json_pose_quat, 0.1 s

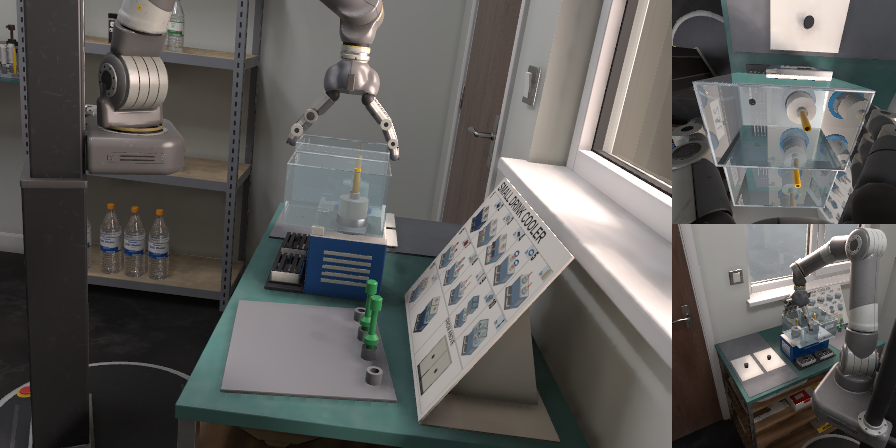R 461 -253 258, -1 -3 -100, 90 -43 0, 152, tips 0 -108 166, 30 104 169, 0 104 169, -30 104 169. Base. Camera -69 -1449 507, 39 87 -31, 92 -37 11
{"arm": {"position": [0.461, -0.253, 0.258], "rotation": [0.011, 0.845, 0.535, -0.015], "gripper": 0.152, "thumb": [0.000, -0.108, 0.166], "index": [0.030, 0.104, 0.169], "middle": [0.000, 0.104, 0.169], "ring": [-0.030, 0.104, 0.169]}, "base": [0.000, 0.000, 0.000]}

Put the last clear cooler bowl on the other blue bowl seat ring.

{"arm": {"position": [0.461, -0.253, 0.254], "rotation": [0.012, 0.844, 0.535, -0.015], "thumb": [0.000, -0.086, 0.177], "index": [0.030, 0.091, 0.176], "middle": [0.000, 0.093, 0.174], "ring": [-0.030, 0.091, 0.175]}}
